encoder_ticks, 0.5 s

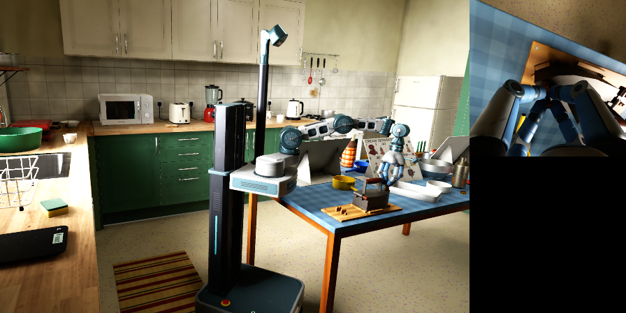R joints -73 52 64 37 35 85 140, 595 288 135, -9 -10 -99, -90 -42 12, 14, tips 0 -16 156, 15 0 157, 0 17 158, -13 0 156. Torso joints 579. Base. Camera 557 -1458 633, -41 88 -24, 90 43 3
1222,2642,2779,2464,2446,3013,3643,14,0,-16,156,15,0,157,0,17,158,-13,0,156,579,0,0,2048

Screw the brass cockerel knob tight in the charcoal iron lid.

1284,2570,2724,2524,2449,3013,3615,25,0,-21,157,20,0,157,0,23,158,-18,0,156,579,0,0,2048
